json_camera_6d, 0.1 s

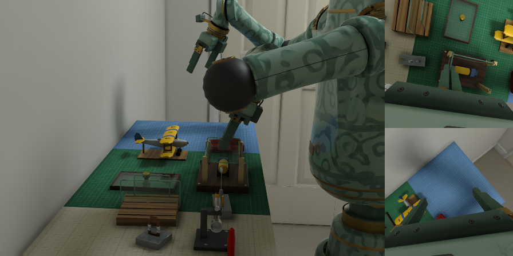R 25 -200 1565, -40 80 44, 51 -20 84, 110. L 75 35 1122, -41 87 27, 9 -25 96, 2. Base. Camera 429, 1 -97 -25
{"right": {"position": [0.025, -0.200, 1.565], "rotation": [-0.762, -0.560, 0.326, 0.507, -0.203, 0.837], "gripper": 0.110}, "left": {"position": [0.075, 0.035, 1.122], "rotation": [-0.907, -0.420, -0.026, 0.089, -0.252, 0.964], "gripper": 0.002}, "base": [0.000, 0.000, 0.000]}

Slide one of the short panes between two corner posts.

{"right": {"position": [0.025, -0.200, 1.565], "rotation": [-0.762, -0.560, 0.326, 0.507, -0.203, 0.837], "gripper": 0.110}, "left": {"position": [0.076, 0.041, 1.123], "rotation": [-0.907, -0.420, -0.026, 0.089, -0.252, 0.964], "gripper": 0.000}, "base": [0.000, 0.000, 0.000]}
